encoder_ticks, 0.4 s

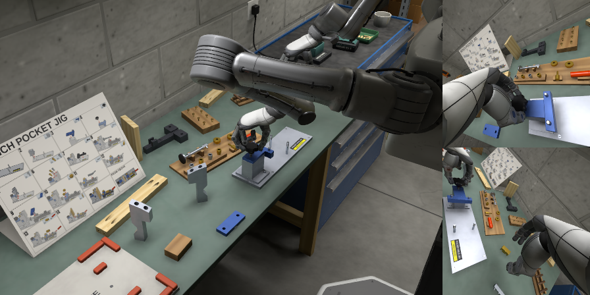R joints 107 80 -138 132 23 -21 81, 538 -248 1057, 0 0 -100, 82 57 0, 51, tips 13 17 134, 25 85 136, 7 85 135, -11 44 71. L joints 93 41 -117 137 44 -88 153, 504 105 983, 0 1 -100, -90 -44 -1, 35, tips 14 -23 134, 26 -75 135, 6 -75 135, -11 -47 60. Torso joints 816. Base. Camera -49 1101 1806, 45 -67 -59, -83 -55 0
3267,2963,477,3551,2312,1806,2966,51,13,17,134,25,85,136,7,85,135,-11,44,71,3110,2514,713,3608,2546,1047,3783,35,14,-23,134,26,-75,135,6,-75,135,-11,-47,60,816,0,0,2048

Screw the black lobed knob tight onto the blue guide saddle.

3267,2963,477,3551,2312,1806,2966,51,13,16,134,25,85,136,7,85,135,-11,44,71,3092,2508,706,3596,2528,1047,3789,20,14,-44,129,25,-65,133,6,-64,132,-11,-47,60,816,0,0,2048
